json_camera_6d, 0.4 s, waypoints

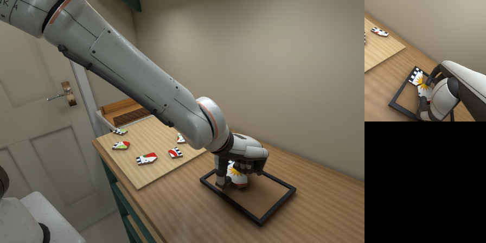R 157 167 606, 13 87 48, 78 -39 49, 23, tips 24 36 155, 24 97 157, 9 64 89, -14 60 80, -31 60 72. Base. Camera 455, -11 -89 -44
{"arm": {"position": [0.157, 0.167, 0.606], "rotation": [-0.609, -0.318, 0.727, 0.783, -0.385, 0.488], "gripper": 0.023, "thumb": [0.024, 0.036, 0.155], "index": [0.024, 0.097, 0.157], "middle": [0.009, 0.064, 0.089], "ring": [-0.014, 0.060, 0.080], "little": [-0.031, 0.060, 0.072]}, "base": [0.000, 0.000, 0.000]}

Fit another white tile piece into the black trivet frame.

{"arm": {"position": [0.158, 0.172, 0.611], "rotation": [-0.609, -0.317, 0.727, 0.783, -0.386, 0.488], "gripper": 0.008, "thumb": [0.024, 0.041, 0.154], "index": [0.024, 0.092, 0.155], "middle": [0.009, 0.064, 0.089], "ring": [-0.014, 0.060, 0.080], "little": [-0.031, 0.060, 0.072]}, "base": [0.000, 0.000, 0.000]}
